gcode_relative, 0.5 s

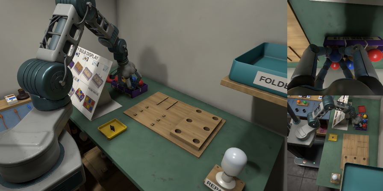R 647 247 70, 36 1 -93, 65 72 25, 37, tips 0 -27 157, 28 0 157, 0 28 157, -27 0 157. Base. Camera 40 -422 533, 63 59 -51, 70 -72 3

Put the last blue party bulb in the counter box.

G91 G1 X0.0 Y0.0 Z0.0 A0.0 B0.0 C0.0 S46.4
M100 (thumb) 0.0 -15.7 5.3
M100 (index) 22.8 -1.0 8.0
M100 (middle) 0.0 24.7 9.1
M100 (ring) -22.9 -1.0 8.9
